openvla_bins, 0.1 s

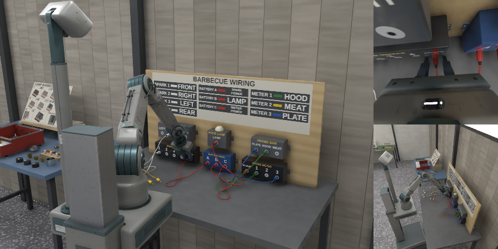R 5 179 2047, 29 69 66, 84 15 -53, 32. Camera 773, -2 -96 -27

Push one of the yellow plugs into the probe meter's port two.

120 125 119 129 144 131 73
